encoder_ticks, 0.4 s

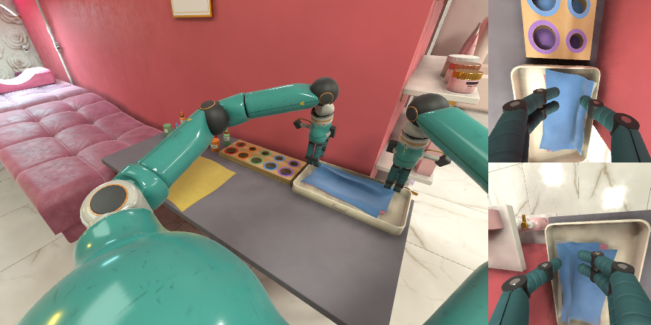R joints 130 59 -72 73 89 -93 -136, 680 -182 92, 24 0 -97, -97 0 -24, 23, tips 0 -21 145, 12 20 146, -12 20 146. L joints 136 42 -73 69 -92 94 57, 654 38 104, 25 0 -97, 97 0 25, 30, tips 0 24 145, 12 -23 147, -12 -23 146. Torso joints 253. Base. Camera 15 -157 503, 65 52 -55, 61 -79 -2
3528,2717,1231,2882,3057,993,498,23,0,-21,145,12,20,146,-12,20,146,3594,2527,1216,2837,1006,3123,2699,30,0,24,145,12,-23,147,-12,-23,146,253,0,0,2048

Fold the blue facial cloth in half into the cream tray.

3519,2688,1230,2874,3041,1014,517,18,0,-19,145,12,19,146,-12,18,146,3594,2527,1216,2837,1006,3122,2699,30,0,24,145,12,-23,147,-12,-23,146,253,0,0,2048
